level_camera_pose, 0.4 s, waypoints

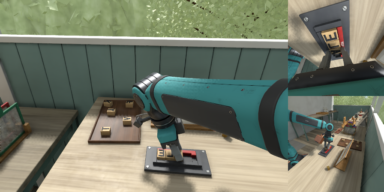R 106 433 429, 38 92 -4, 10 0 99, 33. Camera 475, 0 48 88, 100 0 0
R527608357538592496510500599033

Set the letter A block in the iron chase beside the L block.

R526609357538592496510500599023
